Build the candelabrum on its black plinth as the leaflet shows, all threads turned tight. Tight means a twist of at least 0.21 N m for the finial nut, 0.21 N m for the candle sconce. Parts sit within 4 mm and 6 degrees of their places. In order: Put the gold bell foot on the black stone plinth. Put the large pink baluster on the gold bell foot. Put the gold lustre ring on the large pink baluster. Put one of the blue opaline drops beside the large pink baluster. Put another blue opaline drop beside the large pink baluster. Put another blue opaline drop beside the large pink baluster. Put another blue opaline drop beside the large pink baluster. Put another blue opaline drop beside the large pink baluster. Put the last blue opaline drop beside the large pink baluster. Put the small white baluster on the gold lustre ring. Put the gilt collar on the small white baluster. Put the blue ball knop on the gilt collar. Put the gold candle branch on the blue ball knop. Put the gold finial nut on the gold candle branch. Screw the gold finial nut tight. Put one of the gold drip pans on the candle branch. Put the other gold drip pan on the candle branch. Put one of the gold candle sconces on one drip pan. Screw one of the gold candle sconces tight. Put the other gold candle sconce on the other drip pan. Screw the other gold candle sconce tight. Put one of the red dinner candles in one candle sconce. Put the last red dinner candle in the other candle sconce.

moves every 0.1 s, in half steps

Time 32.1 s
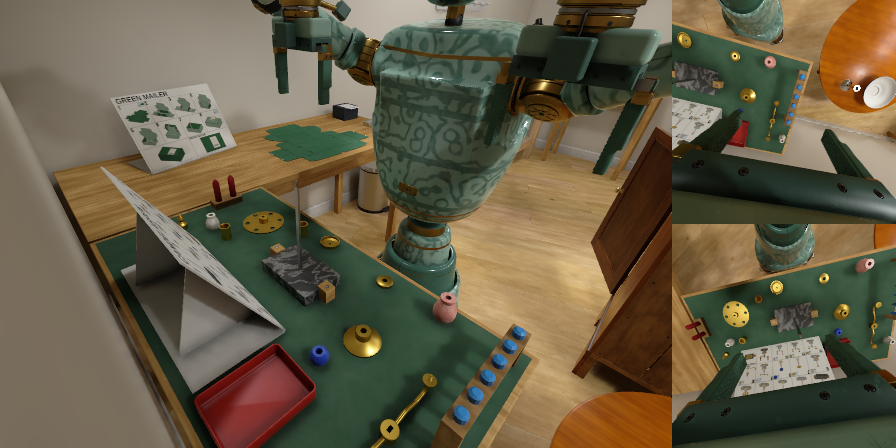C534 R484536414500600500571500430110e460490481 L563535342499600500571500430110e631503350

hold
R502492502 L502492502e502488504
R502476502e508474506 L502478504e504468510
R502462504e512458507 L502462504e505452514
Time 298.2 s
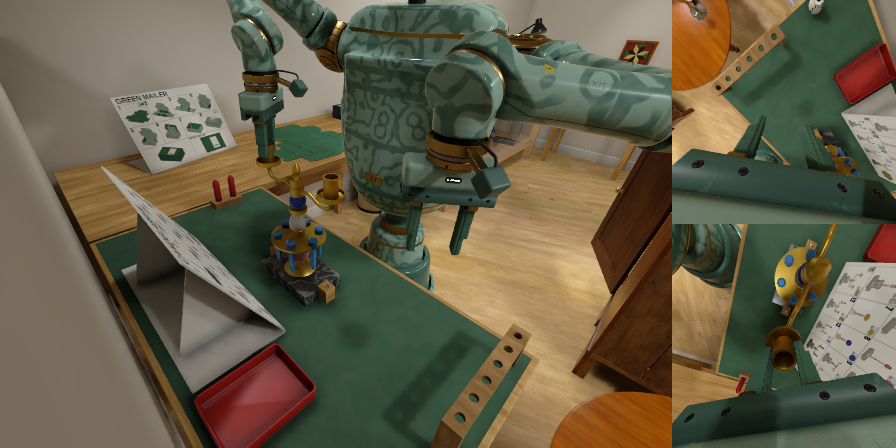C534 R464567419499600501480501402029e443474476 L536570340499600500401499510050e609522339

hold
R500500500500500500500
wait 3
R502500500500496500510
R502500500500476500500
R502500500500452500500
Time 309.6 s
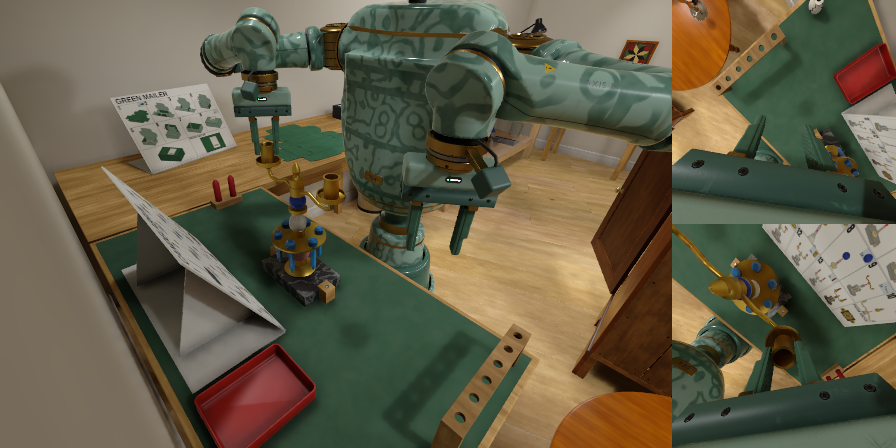C534 R464567419499600501401499488029e426525478 L536570341499600500401499510050e609522339

R498498500500608502500e496466506
R498498500500608500500
R498498500500608500500
R496498500500608502500
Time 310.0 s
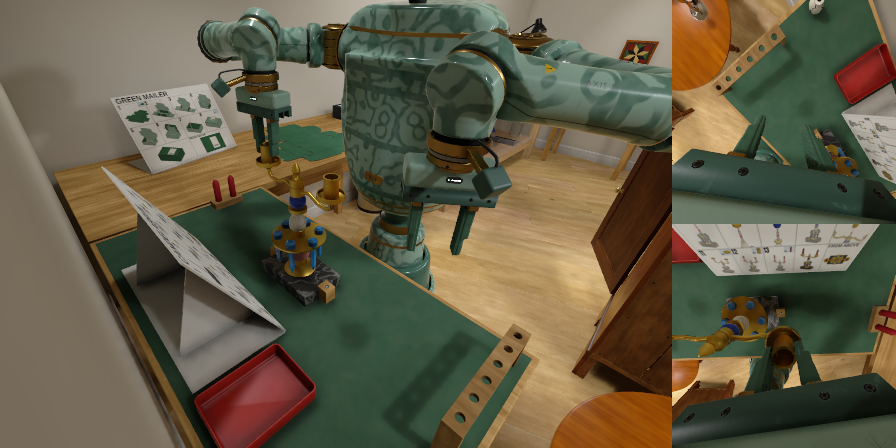C534 R464567419499600501424499565029e426517479 L536570340499600500401499510050e609522339

R496498500500608502500
R496498500500608500500
R496498500500608502500
R496498500500608502500
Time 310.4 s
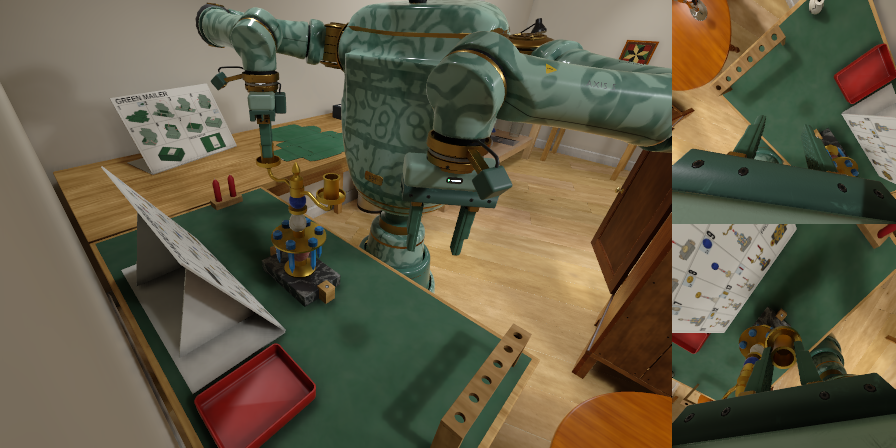C534 R464567419499600501496499600029e427508479 L536570340499600500401499510050e609522339

R496498502500608502500
R496498502500608502500
R496498502500606500500
R496498504500606500500
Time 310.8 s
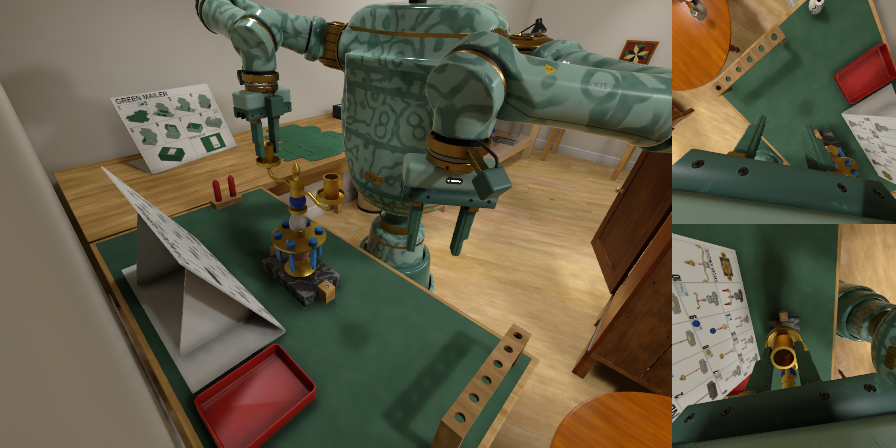C534 R464567418499600501571500571029e429500480 L536570340499600500401499510050e609522339

R496498504500608502500
R498498504500608502500
R498498504500608500500
R498498504500608500500
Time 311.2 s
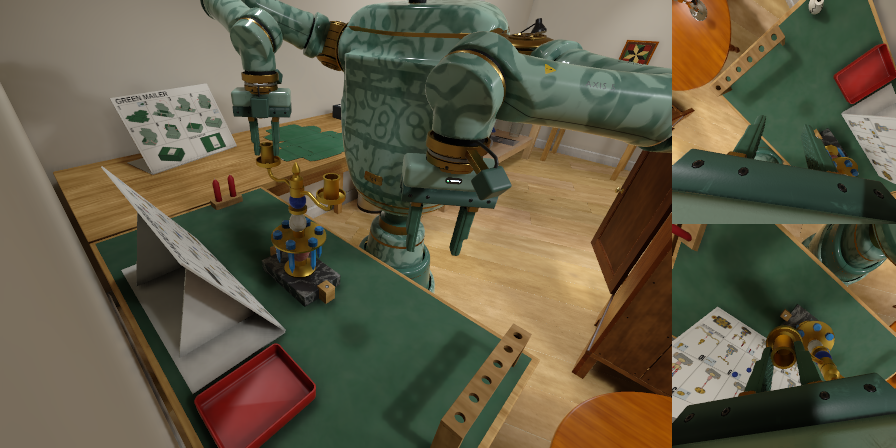C534 R464567418499600500600501496029e432491479 L536570340499600500401499510050e609522339

R500498506500608500500
R500500504500608500500
R500500504500608500500
R502500504500606500500
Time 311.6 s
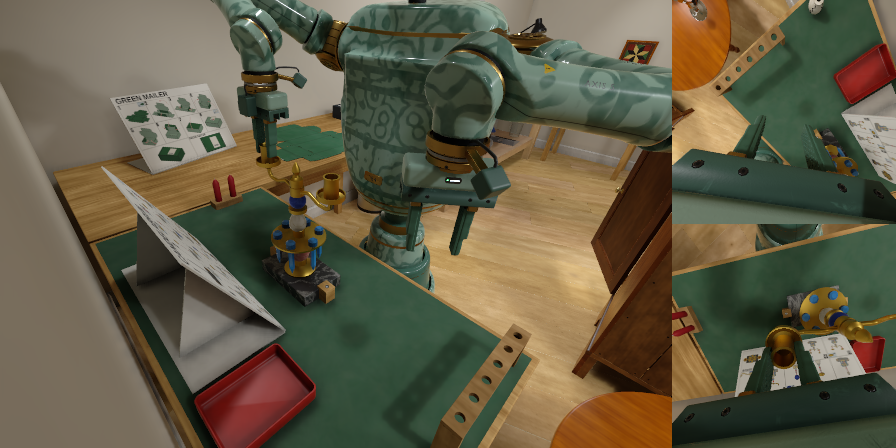C534 R463567418499600500572501431029e436482478 L536570340499600500401499510050e609522339

R502500504500608500500e524466493
R502500504500604500500e514482495
R502500502500584500500
R502500502500558500500
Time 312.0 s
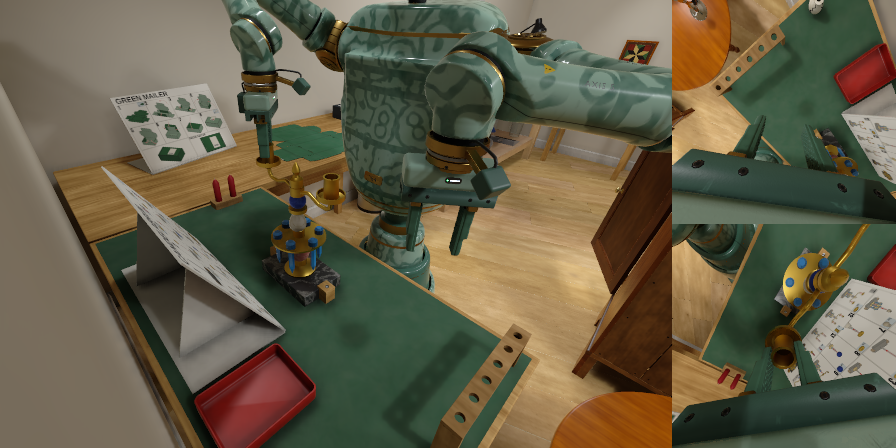C534 R463567419499600501495501400029e440477477 L536570340499600500401499510050e609522339

R502500502500530500500
R502500502500510500500
hold
hold
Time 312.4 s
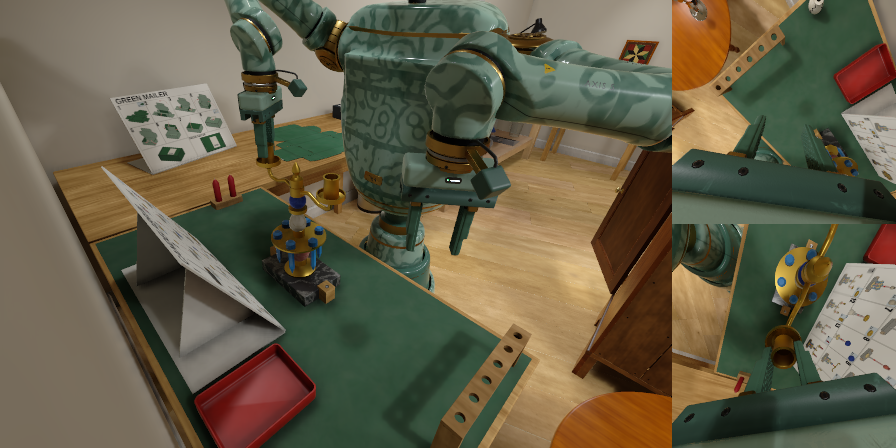C534 R463567419499600501482501402029e442475476 L536570340499600500401499510050e609522339

R502500500500478500510
R502500500500452500500
R502500500500424500500
R500498502500402500500
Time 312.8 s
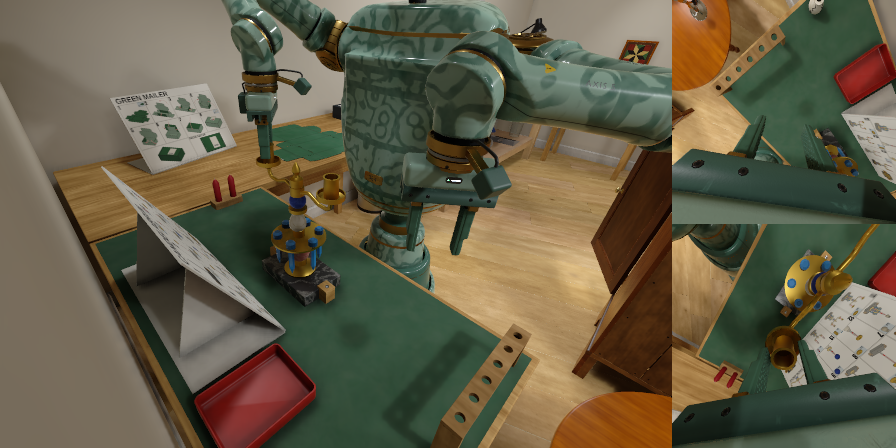C534 R464567419499600501516501401039e439479477 L536570340499600500401499510050e609522339

R500498502500394500500
R500500502502394500500
R500500500502394500500
R500500500500394500500
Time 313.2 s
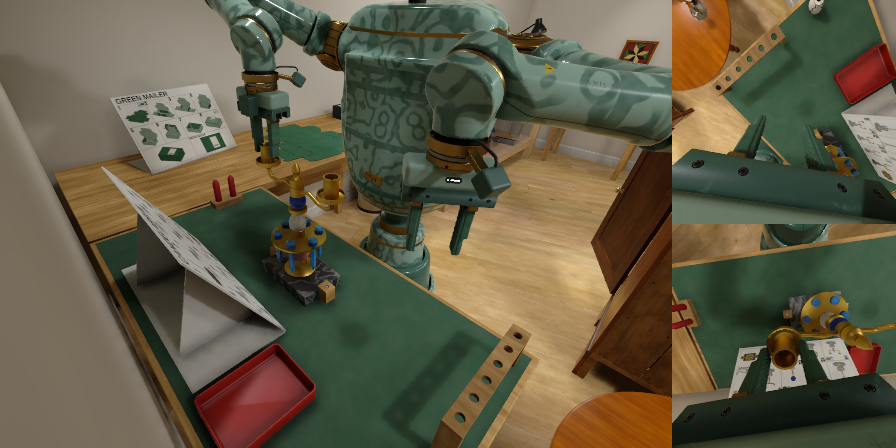C534 R463567419499600501583501445039e433488479 L536570340499600500401499510050e609522339

R500500502500394500500
R500500502500394500500
R500498500500394500500
R500498500500394500500
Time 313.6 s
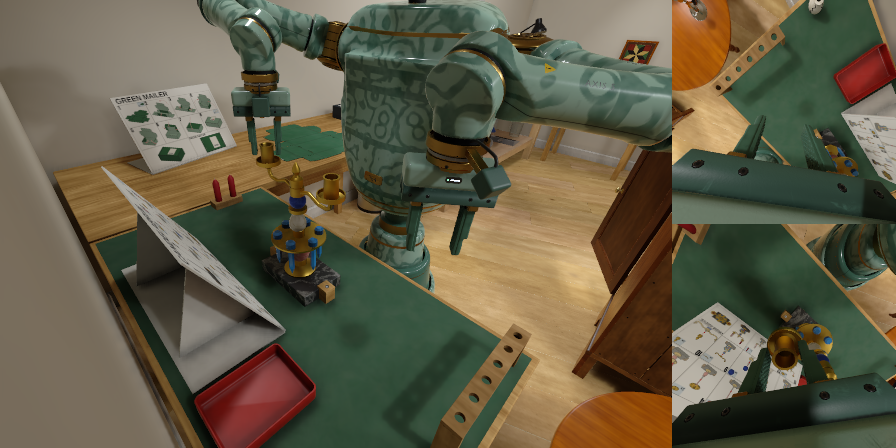C534 R463566419499600500597501524039e429497480 L536570340499600500401499510050e609522339

R500500500500396500500
R500500502500394502500
R502500502500394502500
R502500500500394500500
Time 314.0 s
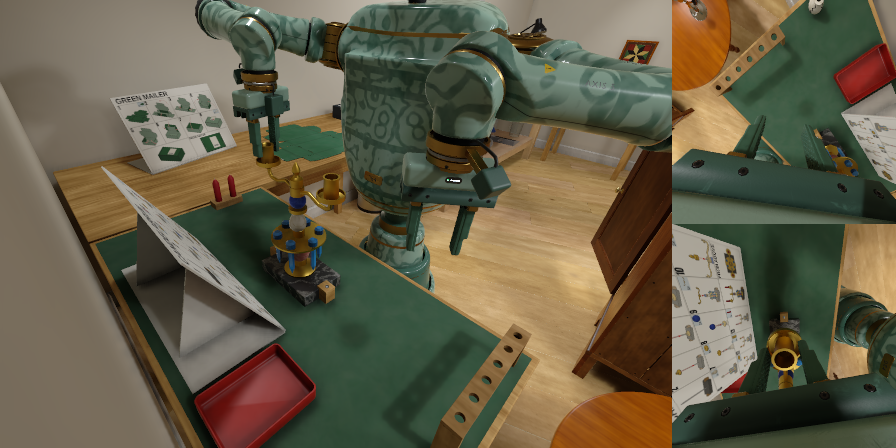C534 R463566419499600500549500587039e427505480 L536570340499600500401499510050e609522339

R500500500500394500500
R500500502500394500500
R500500502500394500500
R500500502500396500500e498542496
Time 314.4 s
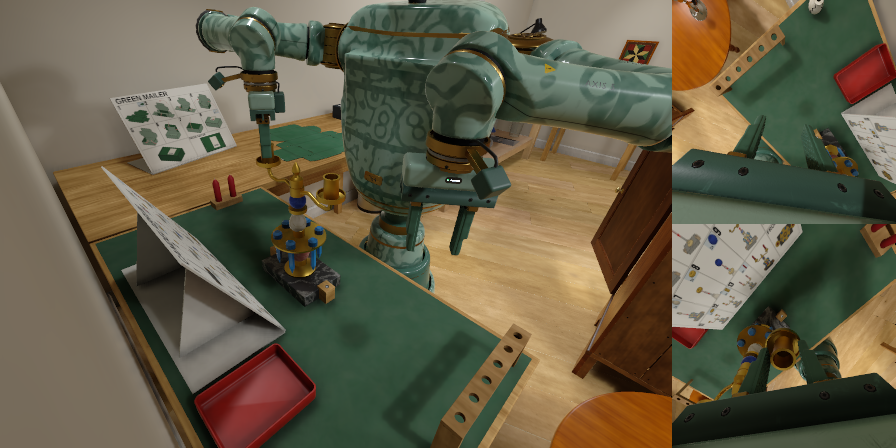C534 R463567419499600500469499595039e426513480 L536570340499600500401499510050e609522339

R500500500500400502500
R500500500500408502500
R502498500500426500500
R502500502500444500500
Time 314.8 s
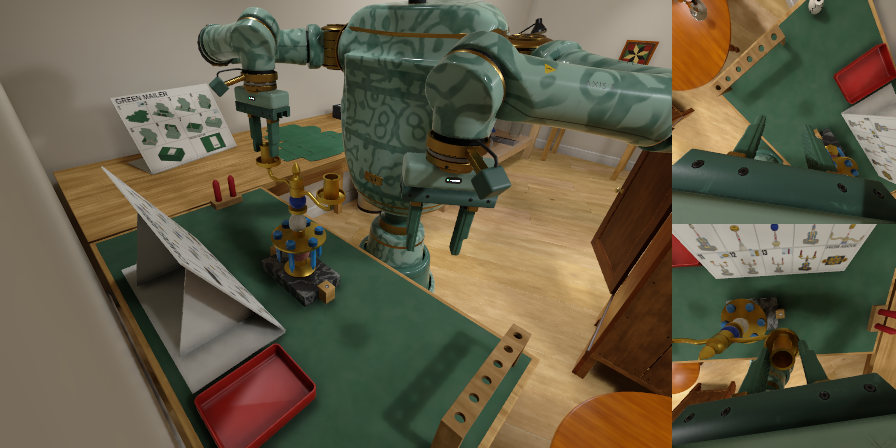C534 R463566419499600501416499554039e426520479 L536570340499600500401499510050e609522339

R500500502500470500500
hold
R500500500500500500500
hold
R500498500500502500461
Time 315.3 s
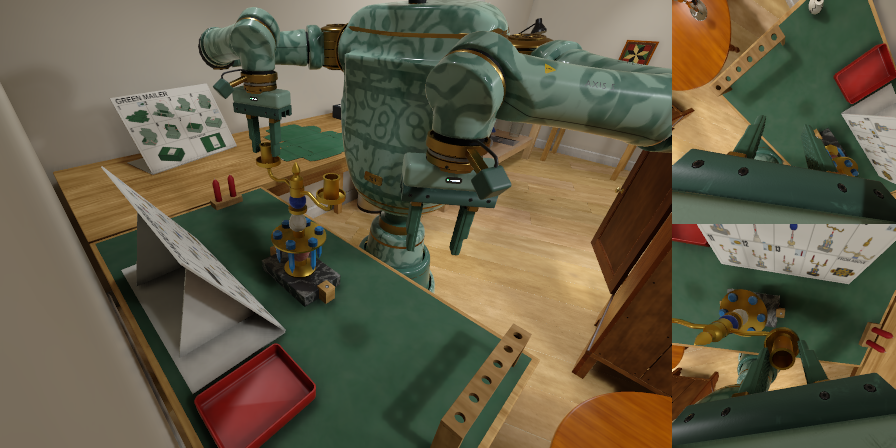C534 R463567419499600501409499542039e426522479 L536570340499600500401499510050e609522339

R500498500500516500500
R502500502500536500500
R502500502500566500500
R500498500500592500500
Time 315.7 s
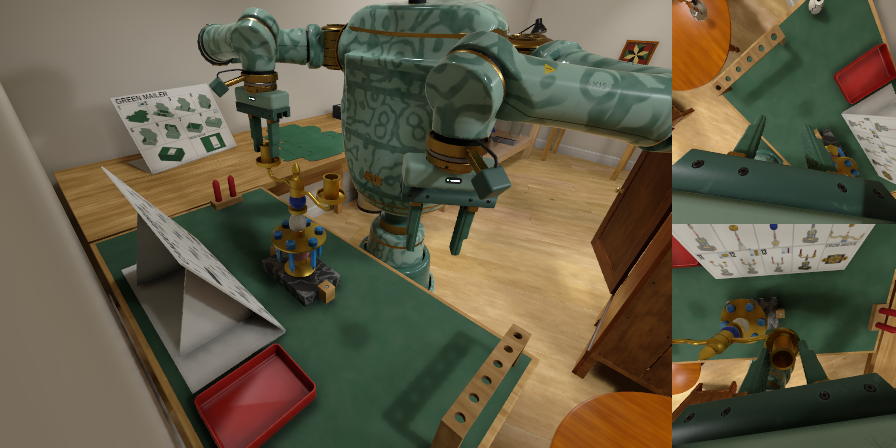C534 R463567419499600501425499566039e426519479 L536570340499600500401499510050e609522339

R500498500500604500500e500468504
R498498502500606502500
R498498502500606502500
R498498502500606500500
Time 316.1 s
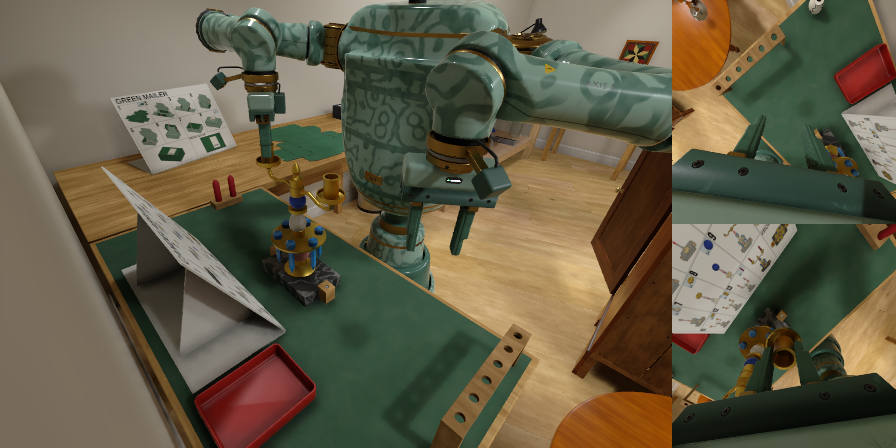C534 R464567419499600501496499600028e426511480 L536570340499600500401499510050e609522339

R498498502500608500500
R498498502500606500500
R498498500500606500500
R498498500500606500500
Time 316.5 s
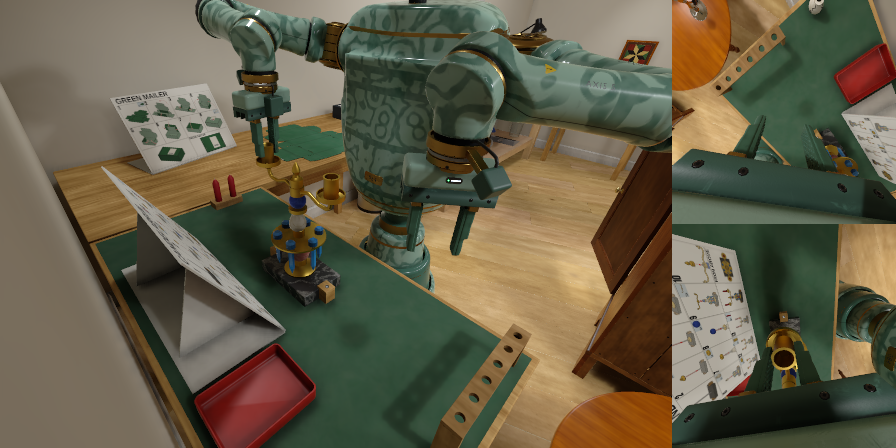C534 R464567419499600501571500571028e428502480 L536570340499600500401499510050e609522339

R498498500500606502500
R498498502500606502500
R498498502500606500500
R498498502500602500500e512468499
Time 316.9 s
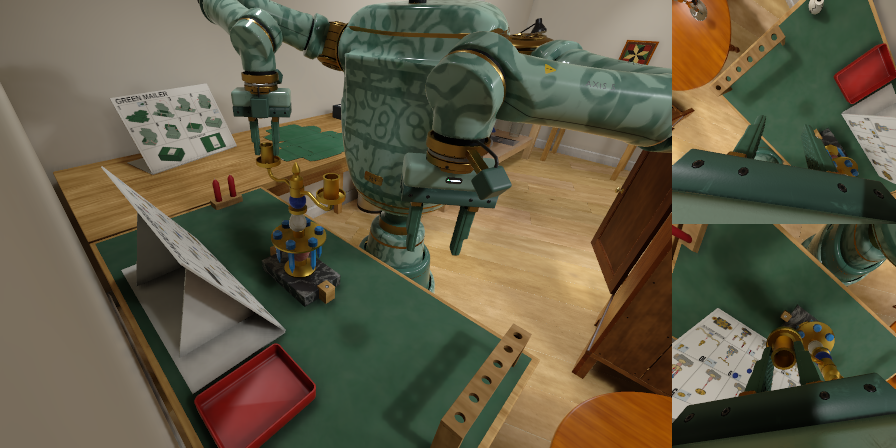C534 R464567419499600501600501496028e431494479 L536570340499600500401499510050e609522339

R498498500500578502500
R498498500500552502500
R498498500500538502500
R498498500500534502500
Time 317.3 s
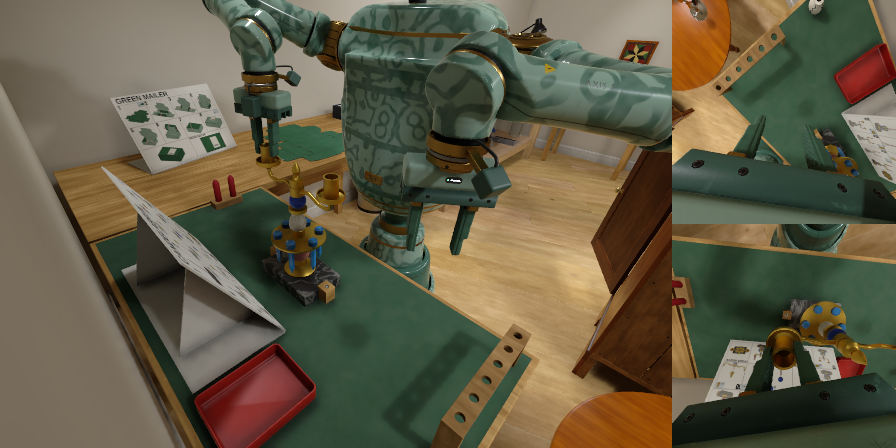C534 R464567419499600501587501451028e432489479 L536570340499600500401499510050e609522339

R498498500500532502500
R498498500500532502500
R498500500500534502500
R498500500500534502500
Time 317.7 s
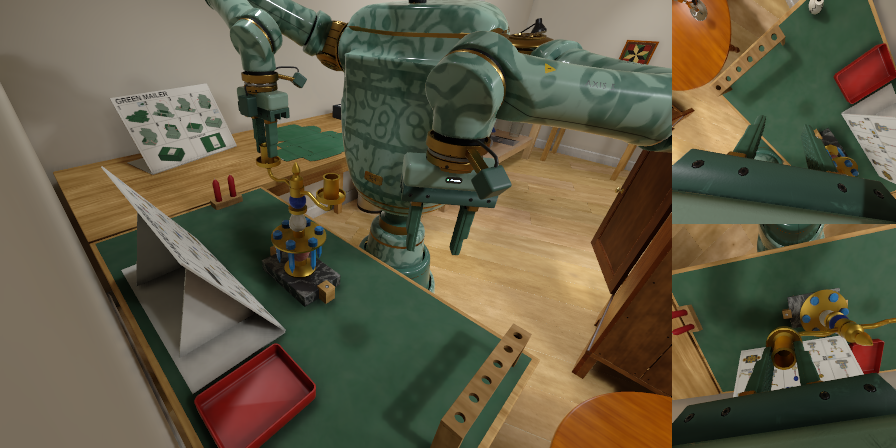C534 R463567419499600501571501430028e434487479 L536570340499600500401499510050e609522339

R498500500500532502500
R498500500500532502500
R498500500500532502500
R498500500500532502500
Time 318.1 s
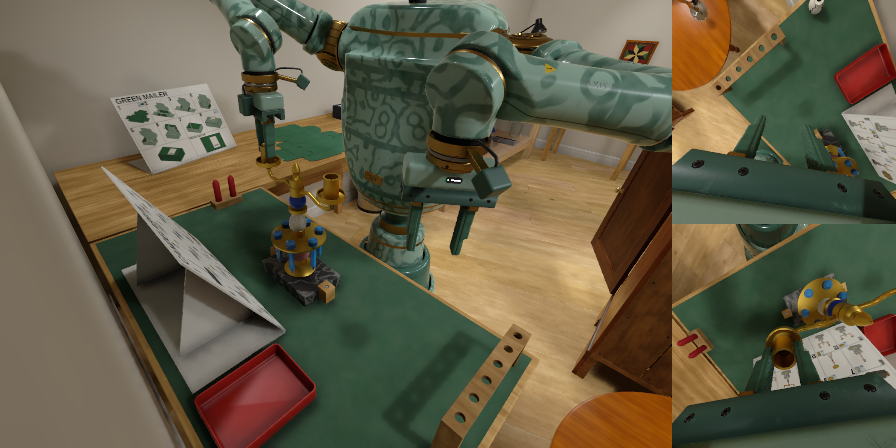C534 R463567419499600501551501414028e435484478 L536570340499600500401499510050e609522339

R498500500500534502500
R498500500500532502500
R498500500500524502500
R498500500500516502500
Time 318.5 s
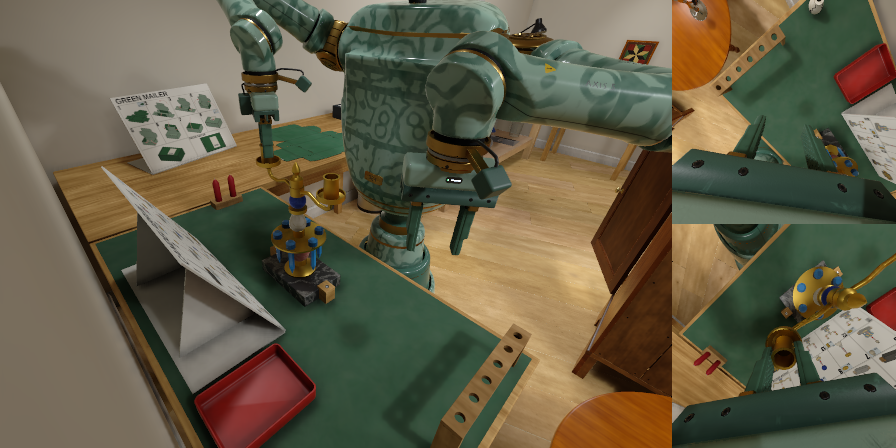C534 R463567419499600501531501405028e437481478 L536570340499600500401499510050e609522339

R498500500500512502500
R498500500500512500500
R498500500500512500500
R500500500500498500500
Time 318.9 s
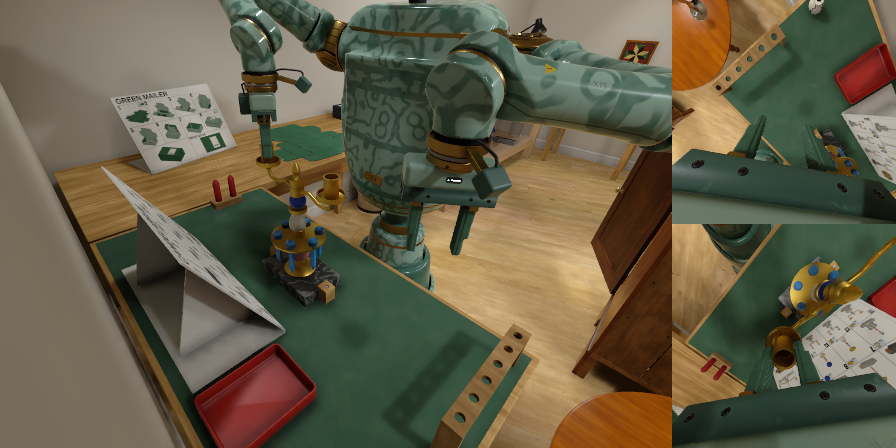C534 R463567419499600501522501402029e438480478 L536570340499600500401499510050e609522339

hold
hold
hold
hold
R500500500500508500500
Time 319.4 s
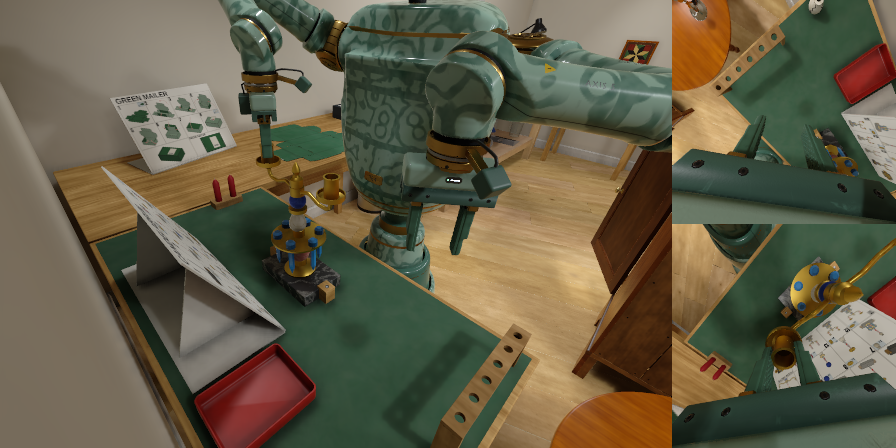C534 R463567419499600501524501403028e438480478 L536570340499600500401499510050e609522339

R500500500500518500500
R500500500500522500500
R500500500500520500522
hold
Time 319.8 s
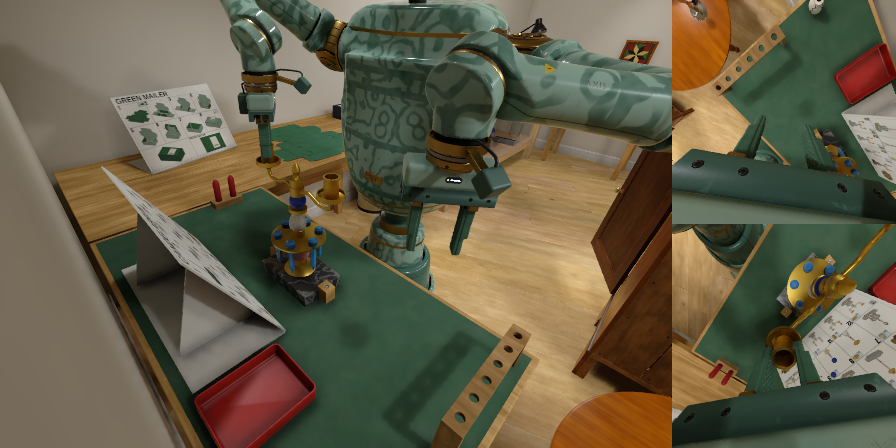C534 R463567419499600501512501401030e439479477 L536570340499600500401499510050e609522339

hold
hold
hold
hold
R500472502
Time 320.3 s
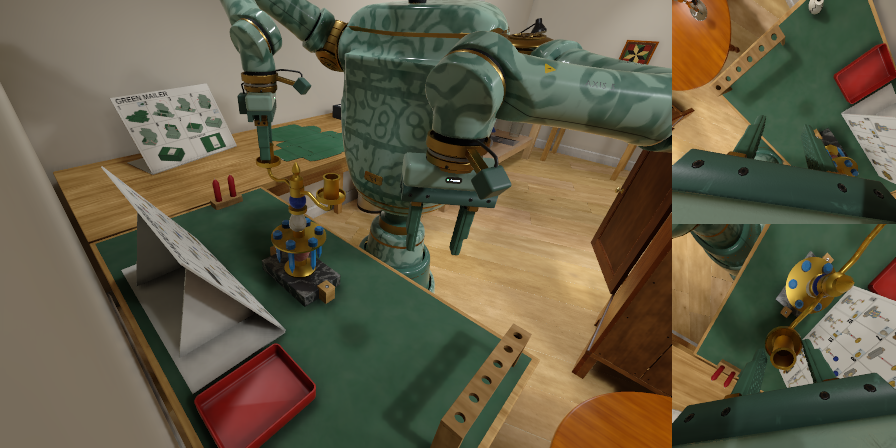C534 R463567419499600501510501400051e439479477 L536570340499600500401499510050e609522339

R500448502
R498448508500492500500
R495462516500482498500
R487480527502464496500
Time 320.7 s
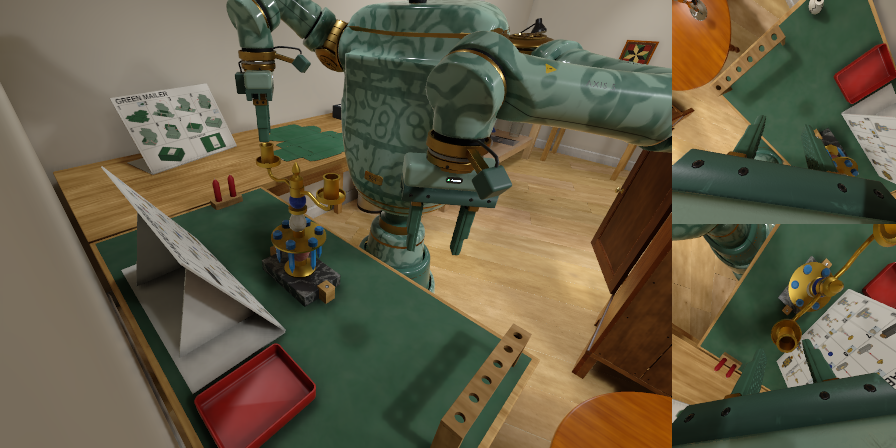C534 R463557420500600500517500401051e439475483 L536570340499600500401499510050e609522339

R480496537504450494500
R478504545504442494500
R478504547504438494500
R478504549506436494500
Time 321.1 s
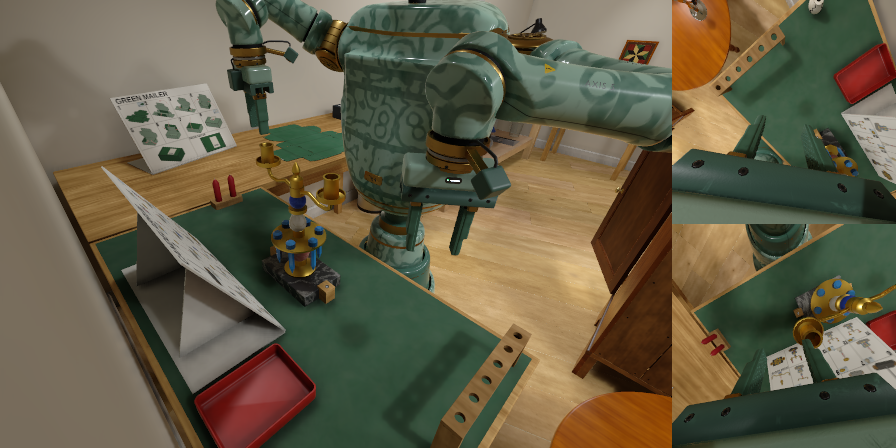C534 R459557428504600503551501414051e433482493 L536570340499600500401499510050e609522339

R478508549506434496500
R476512547506434496500
R476516545508436498500
R476522545508436498500
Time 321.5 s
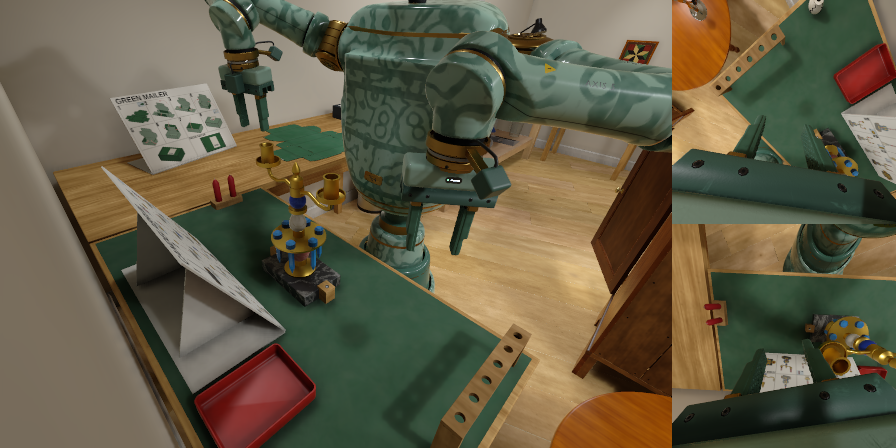C534 R453559440504599510590501456051e429490501 L536570340499600500401499510050e609522339

R476528545508436500500
R476532543508438500500
R476536541510436500500
R478542541508436502500
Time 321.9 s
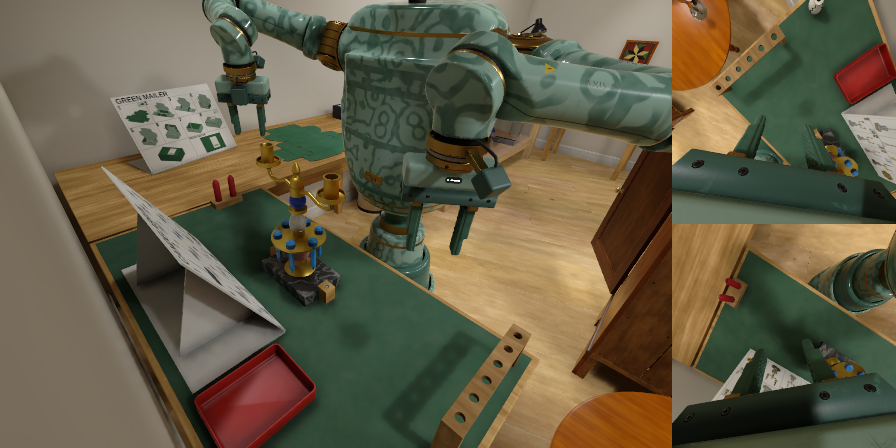C534 R448567450499598518600501504051e426498507 L536570340499600500401499510050e609522339

R478546539508436504500
R476546539508436504500
R474546541506436504500
R472548543506436504500
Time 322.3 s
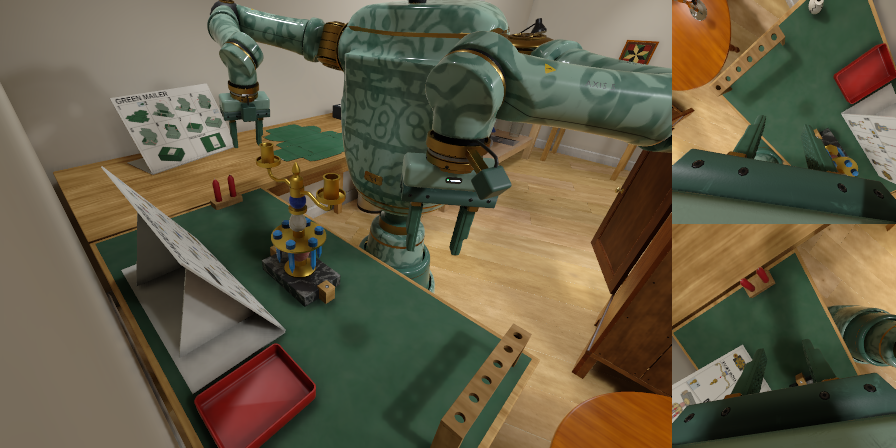C534 R442577459487597520586501552051e425508514 L536570340499600500401499510050e609522339

R470548545506436506500
R468546546504436506500
R466546546504436506500
R464546550504434508500
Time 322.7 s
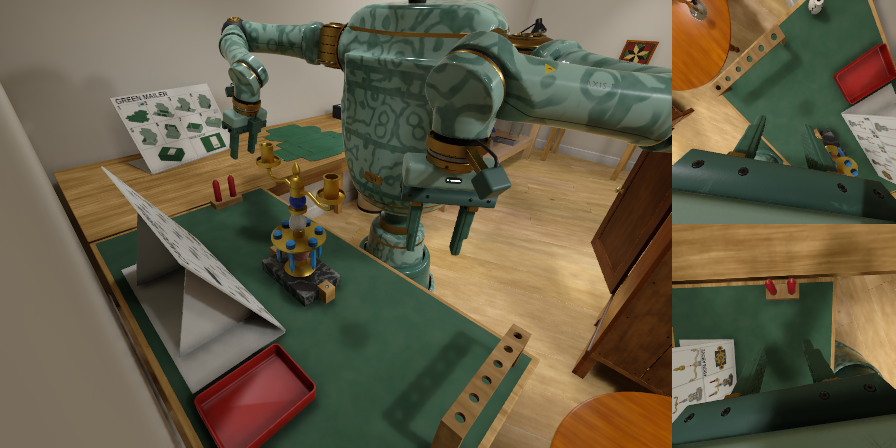C534 R435588469476596515551500586051e427518527 L536570340499600500401499510050e609522339

R464546552502434508500
R464544552500436508500
R463544554500436508500
R461544556500434508500
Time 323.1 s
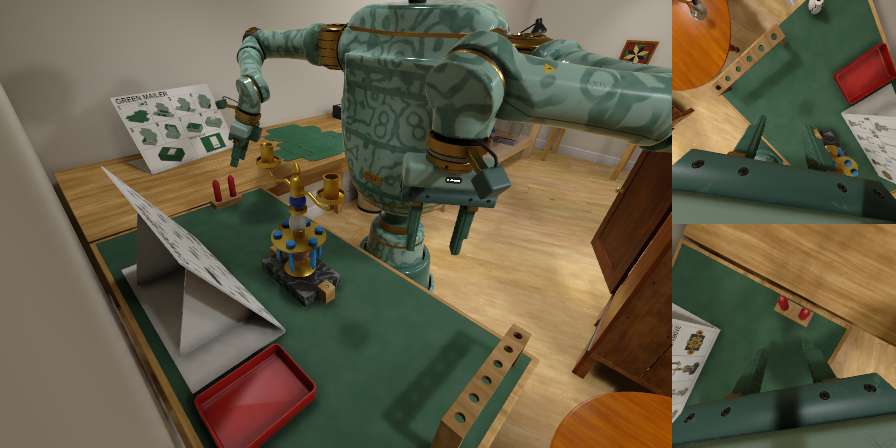C534 R427598480467594502503499600051e438523547 L536570340499600500401499510050e609522339

R461544556500436508500
R464540552498440506500
R468534546496446506500e557494553
R477524531496464504500e538498532
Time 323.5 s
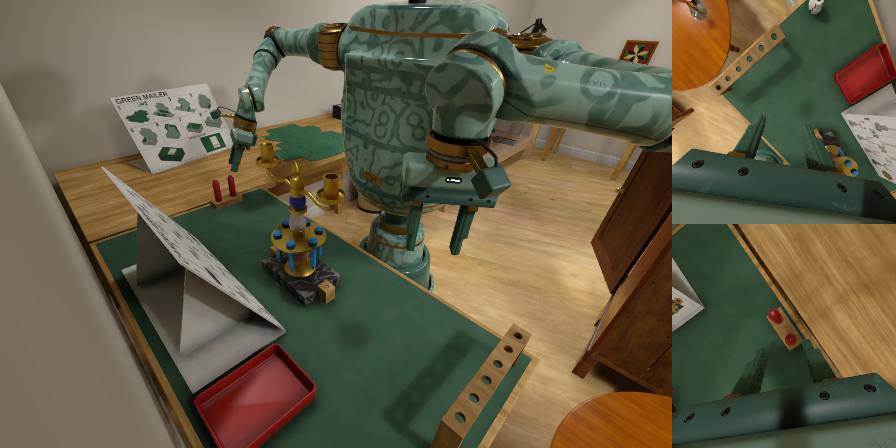C534 R419607492465593486458498591051e452522562 L536570341499600500401499510050e609522339

R489512515498482502500e517500515
R494504504e506500506
R498500502500498500500
hold
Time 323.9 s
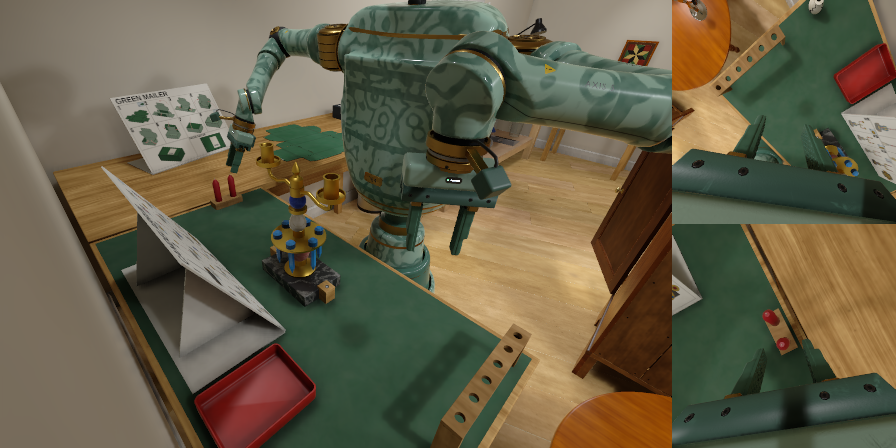C534 R418609494466592482450498587051e454522563 L536570340499600500401499510050e609523339

hold
hold
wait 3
R502528494498502498500
R500554490
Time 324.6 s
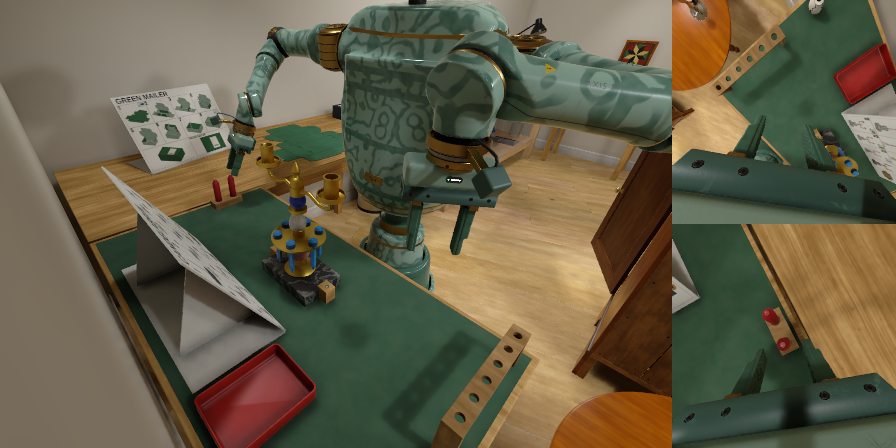C534 R418614493467593482451499587051e452523562 L536570341499600500401499510050e609523339

R493562488500502498500
R492556490
R494536494
R498514498500500500460
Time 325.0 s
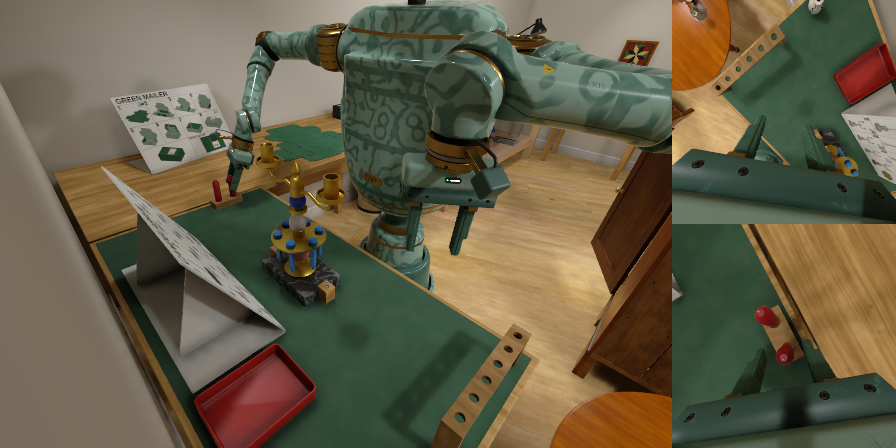C534 R416624491467593482451500587048e444525555 L536570340499600500401499510050e609523339

R500502500500500500460
R500500500500500500467
hold
hold
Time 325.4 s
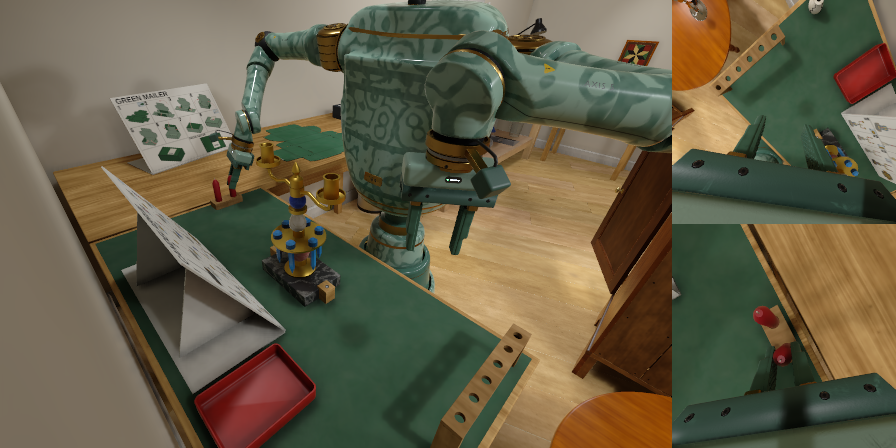C534 R416624492467593483451499587020e444525554 L536570341499600500401499510050e609523339

R502472498
R502446496
R507434486498496500500
R513434471500492500500
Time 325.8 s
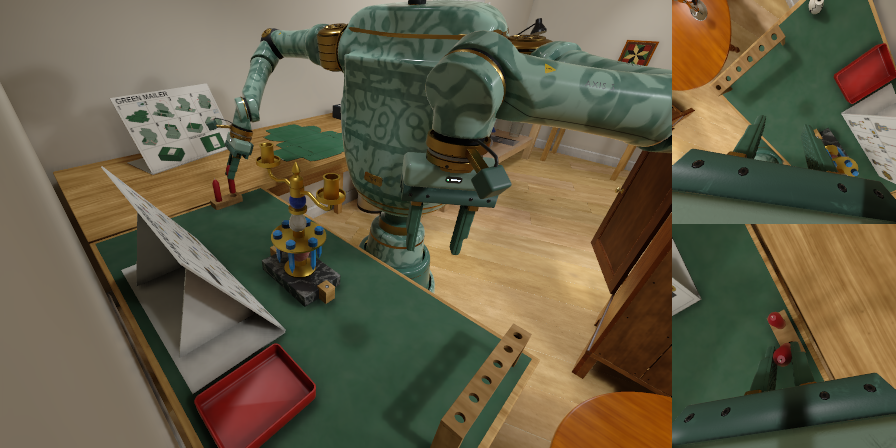C534 R417613489468593482450500586020e448524558 L536570341499600500401499510050e609523339

R520442449502486498500
R524448427500482498500
R530450416500480500500
R532448414500478500500
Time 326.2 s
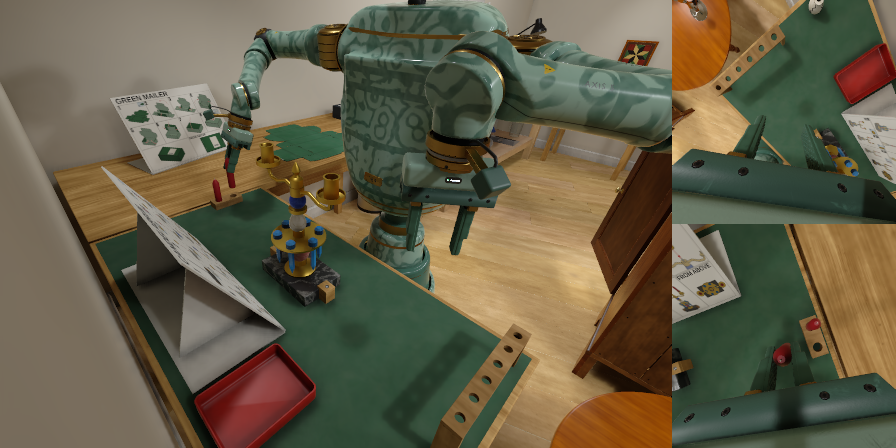C534 R423601473471593478438499579020e443524554 L536570340499600500401499510050e609523339

R532446414500478498500e455496446
R532448414500478498500e453488436
R532450416500480500500
R532450416500480500500
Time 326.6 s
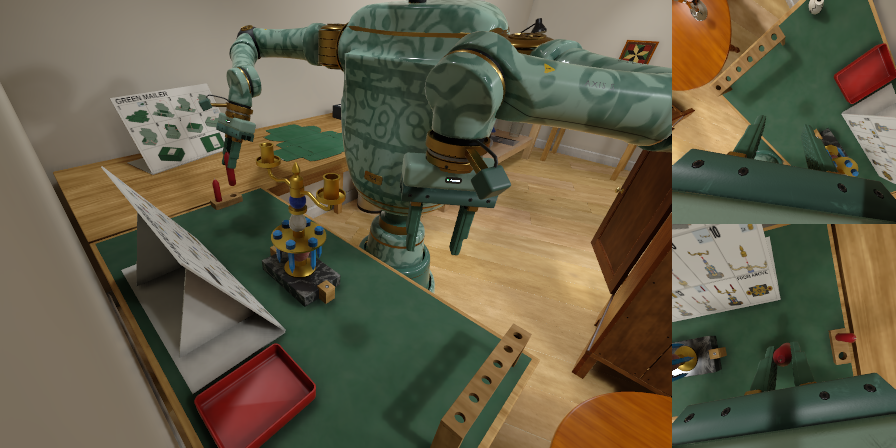C534 R429590454475593474426499568020e433522540 L536570340499600500401499510050e609522339

R534448416500478498500
R534448416500478498500
R534446418500478500500
R538444420500476500500
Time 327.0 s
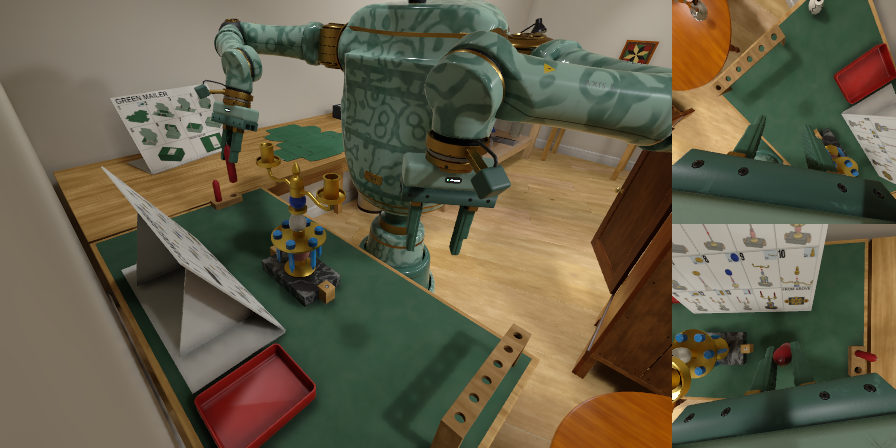C534 R437578436481594471416499554020e426517522 L536570340499600500401499510050e609522339

R540444424500474498500
R542442426500474498500
R545442428498472500500
R547440428498472500500e502462426
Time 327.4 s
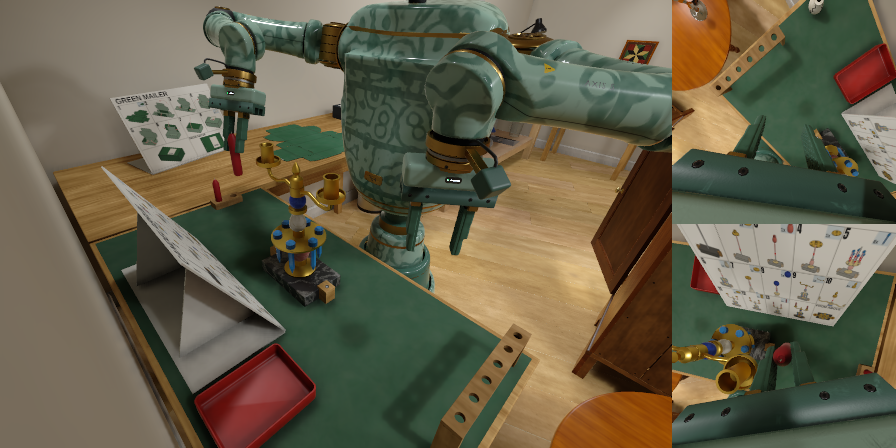C534 R446566419488594468406500535020e423510504 L536570340499600500401499510050e609522339

R549440432500470500500e506462428
R553440435500470500500e509464431
R559444439498470498500e515468435
R567448441498470498500
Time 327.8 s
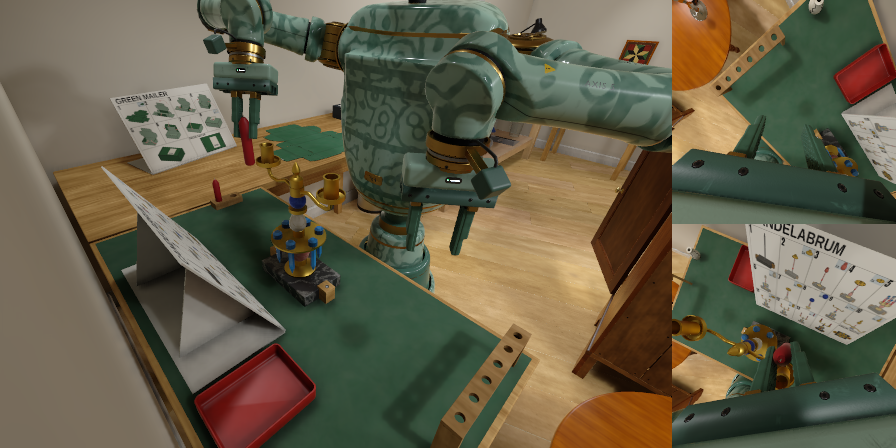C534 R458553404496594466401500513020e426502488 L536570340499600500401499510050e609522339

R575454446498470500500
R582464452498472500500
R590472458498476498500
R596480461498478498500
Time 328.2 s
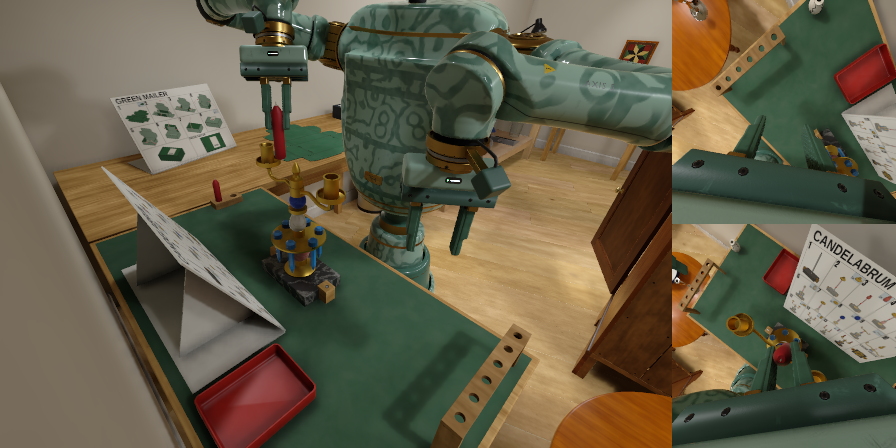C534 R477545393503594465400500492020e432497472 L536570340499600500401499510050e609522339

R599488469496480500500
R599494475496482500500
R591498478498482498500
R579498482498486498500
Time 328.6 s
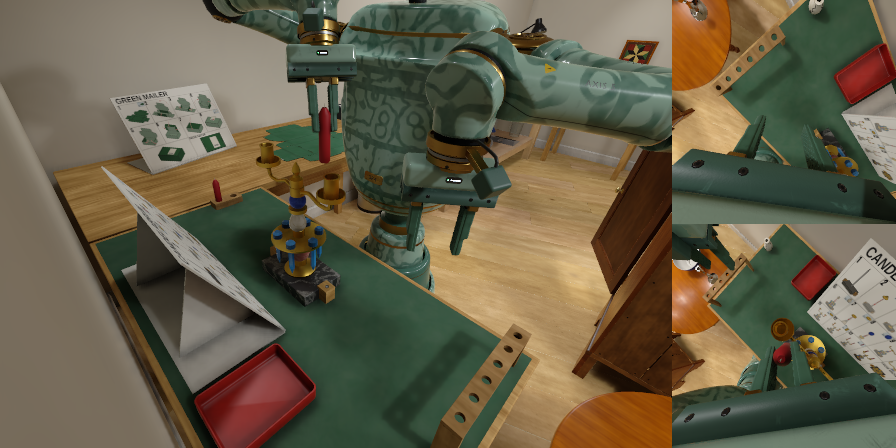C534 R496544388507593465402500480020e441495458 L536570340499600500401499510050e609522339

R556498489498490498500
R528498495
R510500498
R504500500
